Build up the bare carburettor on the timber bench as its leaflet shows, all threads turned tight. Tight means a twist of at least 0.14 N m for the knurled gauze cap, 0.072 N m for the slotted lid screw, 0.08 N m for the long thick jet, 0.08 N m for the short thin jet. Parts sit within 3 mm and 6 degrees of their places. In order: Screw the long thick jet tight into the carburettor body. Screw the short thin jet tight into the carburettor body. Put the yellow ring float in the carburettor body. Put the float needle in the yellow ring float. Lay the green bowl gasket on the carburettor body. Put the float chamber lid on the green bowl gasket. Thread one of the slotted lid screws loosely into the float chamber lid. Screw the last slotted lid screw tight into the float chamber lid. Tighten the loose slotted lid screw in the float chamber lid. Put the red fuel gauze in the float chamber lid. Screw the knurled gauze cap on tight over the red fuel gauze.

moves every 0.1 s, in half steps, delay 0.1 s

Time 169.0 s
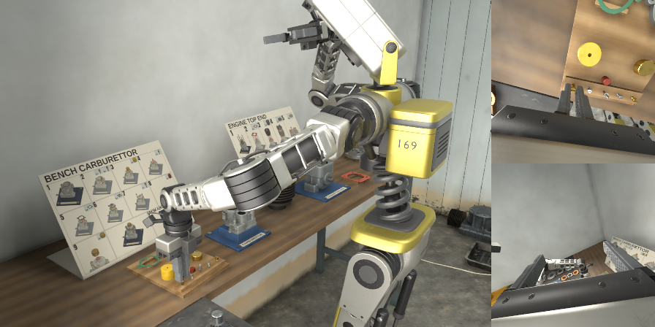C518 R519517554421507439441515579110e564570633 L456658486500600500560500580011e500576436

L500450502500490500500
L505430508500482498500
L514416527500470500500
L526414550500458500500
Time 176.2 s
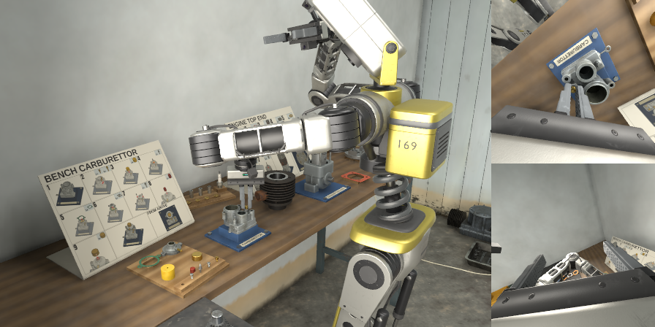C518 R519517554421507439441515579110e564570633 L496645562500600500400500498011e476576494

hold
L500502498498450500510
L500500498498402500507
L500500502500386500500
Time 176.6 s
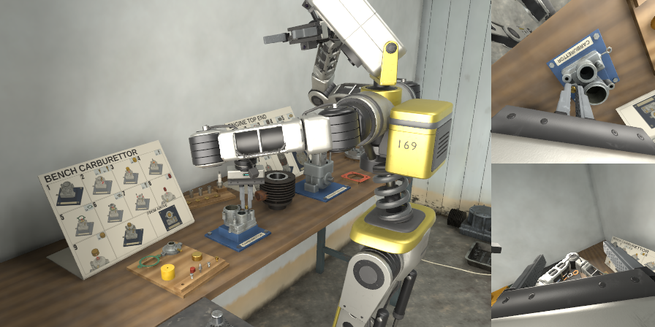C518 R520517554421507439441515579110e564570633 L496645561500600500401500484020e476576494

L500500502500386500500
L500498500500386500500
L500500500500384502500
L500500500500384502500
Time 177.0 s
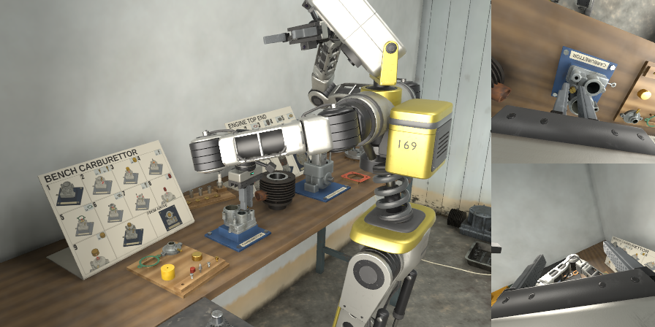C518 R519517554421507439441515579110e564570633 L496645561501600500448500415018e476579493

L500500500500386500500
L500500500500386500500
L500500500500386500500
L500500500500386500500
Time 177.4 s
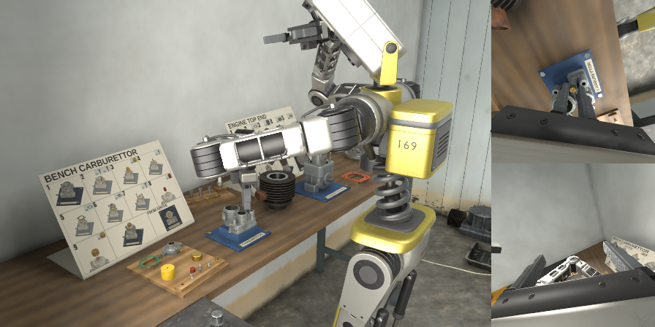C518 R519517554421507439441515579110e564570633 L496645561500600499542499409018e477583492

L500500500500386500500e502508498
L500500500500386500500
L500498502500386502500
L500500500500384500500
